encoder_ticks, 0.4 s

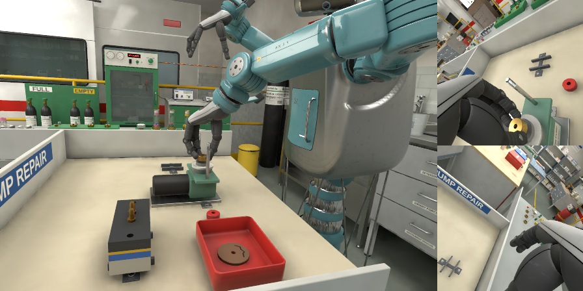R joints 128 21 -83 106 -96 96 -96, 464 -33 368, 0 0 -100, 100 0 0, 96, tips 15 -12 123, 21 106 124, 4 106 125. L joints 113 63 -119 119 68 -39 31, 488 225 111, 1 0 -100, -82 57 -1, 17, tips 16 -30 124, 24 -62 125, 7 -62 125. Torso joints 266. Base. Camera 535 834 284, -13 -96 -24, -99 12 6
3506,2284,1105,3253,955,3141,960,96,15,-12,123,21,106,124,4,106,125,3336,2768,696,3407,2822,1608,2406,17,16,-30,124,24,-62,125,7,-62,125,266,0,0,2048

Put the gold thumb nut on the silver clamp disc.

3507,2284,1105,3252,955,3142,959,96,15,-12,123,21,106,124,4,106,125,3335,2767,696,3407,2821,1605,2409,25,16,-25,124,24,-65,125,7,-65,126,266,0,0,2048
